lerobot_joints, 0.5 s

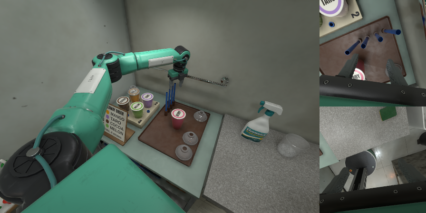R joints -23 133 35 112 -52 81 -140, 489 -308 449, 0 0 -100, 0 -100 0, 110. L joints 91 48 -93 72 -95 89 -88, 713 423 238, 4 10 -99, 93 -37 0, 63. Torso joints 744. Base. Head 40 42. Camera 120 54 691, 57 48 -67, 64 -77 0
{"right_j1.pos": -22.7, "right_j2.pos": 133.2, "right_j3.pos": 35.5, "right_j4.pos": 111.7, "right_j5.pos": -51.5, "right_j6.pos": 80.5, "right_j7.pos": -139.7, "right_grip.pos": 100, "left_j1.pos": 90.9, "left_j2.pos": 47.7, "left_j3.pos": -92.5, "left_j4.pos": 71.5, "left_j5.pos": -95.1, "left_j6.pos": 88.8, "left_j7.pos": -87.8, "left_grip.pos": 58, "t1.pos": 743.6, "forward.pos": 0.0, "left.pos": 0.0, "turn_left.pos": 0.0, "pan.pos": 40.1, "tilt.pos": 42.0}

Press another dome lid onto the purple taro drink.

{"right_j1.pos": -22.7, "right_j2.pos": 133.1, "right_j3.pos": 35.5, "right_j4.pos": 111.7, "right_j5.pos": -51.5, "right_j6.pos": 80.5, "right_j7.pos": -139.7, "right_grip.pos": 100, "left_j1.pos": 87.6, "left_j2.pos": 39.1, "left_j3.pos": -94.8, "left_j4.pos": 68.7, "left_j5.pos": -97.0, "left_j6.pos": 81.8, "left_j7.pos": -101.8, "left_grip.pos": 60, "t1.pos": 743.7, "forward.pos": 0.1, "left.pos": -0.1, "turn_left.pos": 0.0, "pan.pos": 40.1, "tilt.pos": 42.0}
